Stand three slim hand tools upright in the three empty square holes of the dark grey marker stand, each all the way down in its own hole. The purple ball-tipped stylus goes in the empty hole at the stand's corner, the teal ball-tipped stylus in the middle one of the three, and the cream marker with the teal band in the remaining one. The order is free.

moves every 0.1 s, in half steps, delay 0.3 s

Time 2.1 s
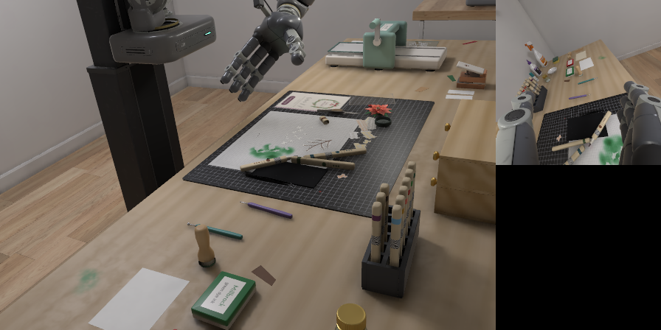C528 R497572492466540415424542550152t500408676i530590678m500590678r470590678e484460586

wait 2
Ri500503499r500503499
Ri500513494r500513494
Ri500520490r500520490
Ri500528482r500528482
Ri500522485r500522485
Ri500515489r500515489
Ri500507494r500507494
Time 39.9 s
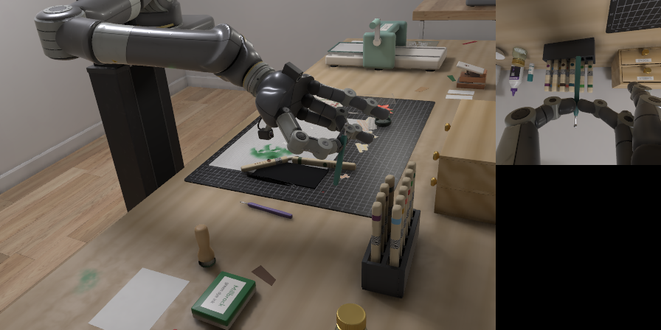C528 R527585419567545441566499575001t500484658i530596676m500508660r470595676e391542502

R527520480
R524518483
R522520483t500505497i500499500m500492496r500499500
R518514489t500503498i500500499m500495497r500500499
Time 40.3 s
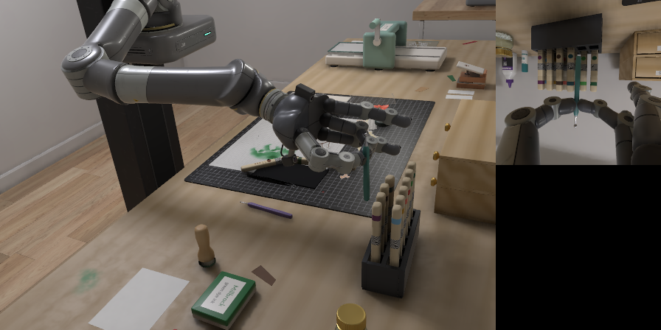C528 R535588412571528436567497574001t500484658i530596676m500508660r470595676e398566505

R509506495i500504497r500505498
Ri500508496r500508496
Ri500508496r500508496
Ri500506497m500496498r500506497
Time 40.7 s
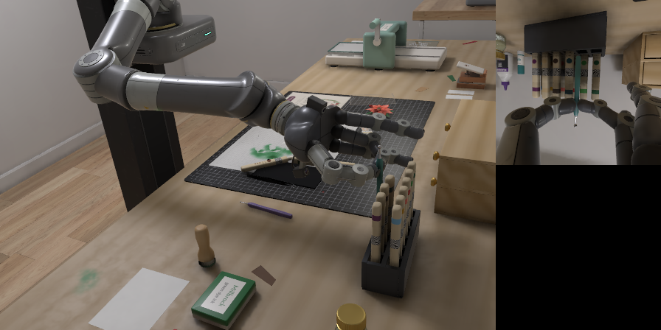C528 R539592409572527436567498574001t500484658i530595676m500508661r470595676e404569505

R502500499
R506502498500496500500i500503499
R508506498501492502500
R507506496501492502500
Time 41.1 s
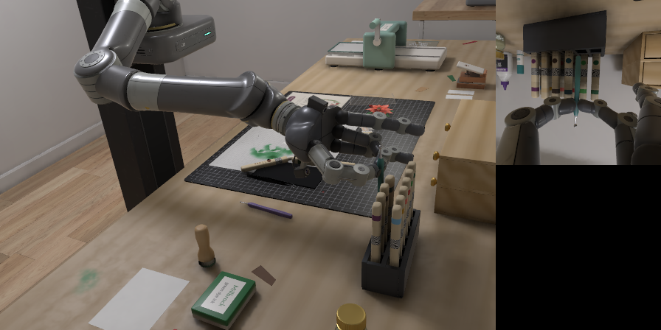C528 R539592409572527436567498574001t500484658i530603672m500508661r470604672e404569505

R508504498502492501500
R510504497502492501500i500500499r500501499
R506506498501494502500m500495497
R502514499
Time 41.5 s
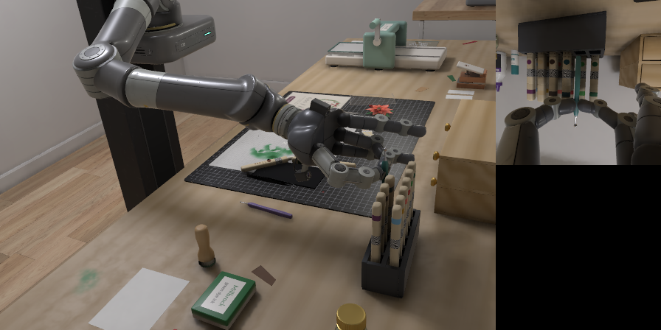C528 R541593409575528439563498577001t500484658i530606671m500508661r470605671e405566503

R500516500i500501500
R500518500
R500512500
hold
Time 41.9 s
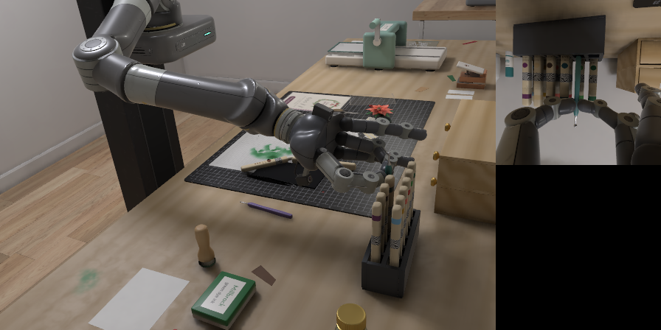C528 R542595408576529442561499579001t500484658i530605670m500508661r470606670e407561502

hold
hold
R500502500
R500516500501500502500
R500530500
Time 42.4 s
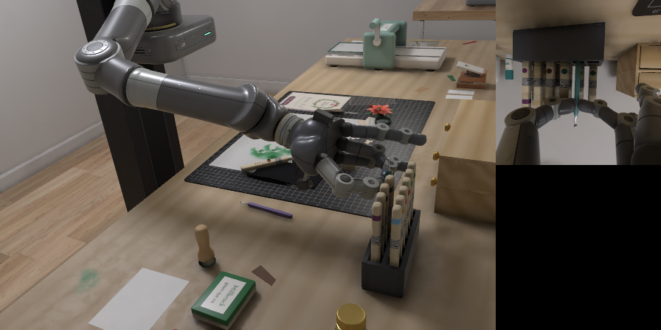C528 R542597408576529442561499579001t500484658i530606671m500508661r470606670e407563502

R501536502501500502500e507528509
R501536502501500504500e507532510
R500528500
R500520500
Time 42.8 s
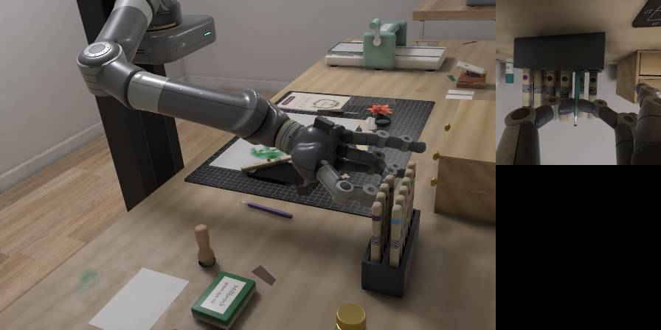C528 R542602408576530442561499579001t500484658i530606671m500508661r470606670e408564502

hold
hold
hold
hold
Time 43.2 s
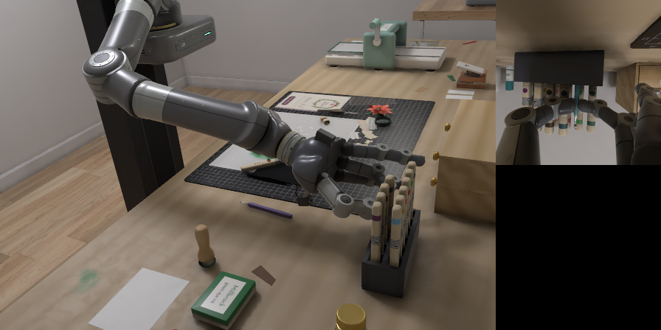C528 R542608408575531442561500579001t500484658i530606671m500508661r470606670e409569504

Rt500501499m500498499
Rt500500501m500499500
Rt500498500m500502500
Rt500497500m500503500
Rt500495500i500502499m500507500r500502499
Rt500488501i500510493m500515500r500510493
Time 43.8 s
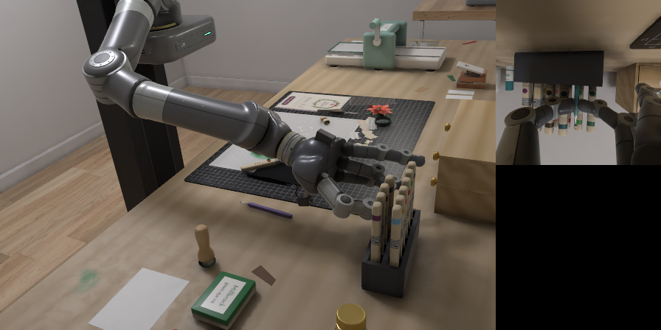C528 R542607408575531442561500579002t500483658i530606671m500508661r470606670e409570504

Rt500492500i500514490r500513491
Ri500514490r500513491
Rt500499499i500510492r500509493
Rr500506495
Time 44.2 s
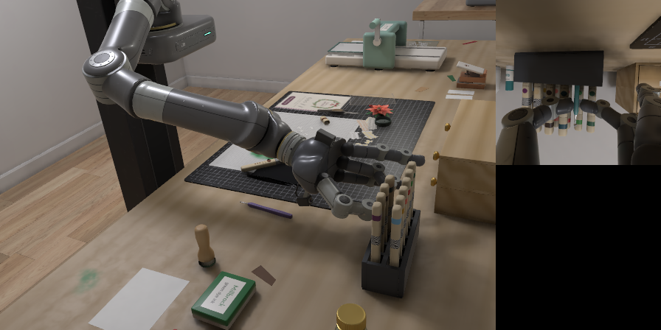C528 R542607408575531442561500579009t500480658i530607670m500513661r470607670e409570504

Ri500503497
Rr500503498
R493500506
R483498513
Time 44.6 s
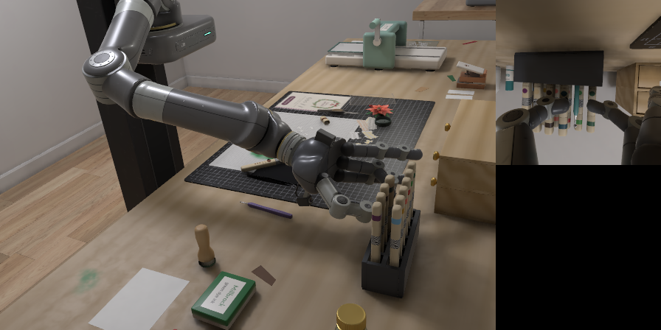C528 R542607408575531442561499579027t500474658i530623659m500524661r470622659e409570504

R474494518
R472494518
R469482523506500505500e461482501
R462458528513500515500e455438488
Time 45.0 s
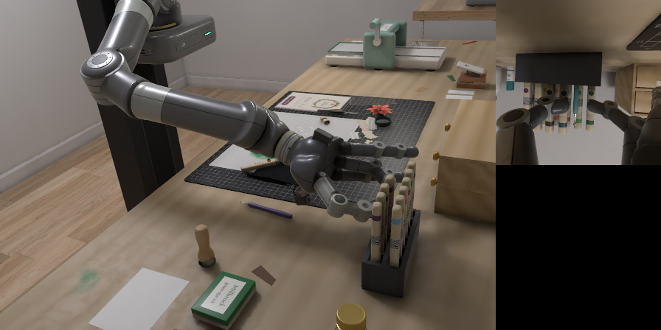C528 R540607410576531442561499579027t500474658i530624657m500524661r470625657e407571505

R455440532517500524500e456390477
R456436534518498528500e462364478
R456438534520498527500
R456436534522500527500
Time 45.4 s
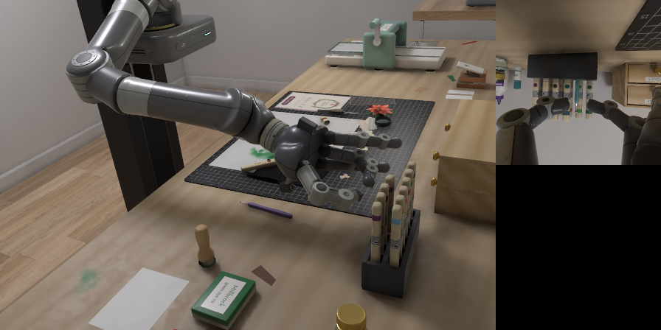C528 R533603415574537443561499579027t500474658i530624657m500524661r470625657e398566505

R461444530519500524500
R480468518511498516500
hold
hold
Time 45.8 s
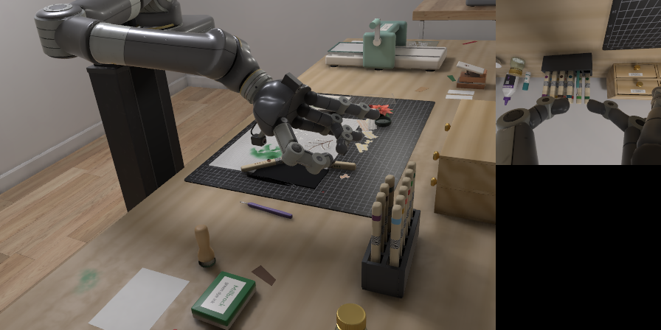C528 R523590423565558450561500579027t500474658i530624657m500524661r470625657e391538502

hold
R500498500474472520500e501482502
R500500500447444538500
R500500500436436545500e509446504
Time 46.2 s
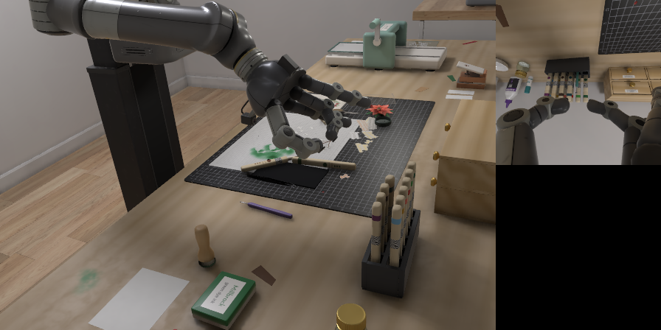C528 R520586425561564454561500580027t500474658i530624657m500524661r470625657e391529502

R500498500437434547500e515450502
R500498500437434547500
R500500500439434547500e518450505
R501500502439436547500
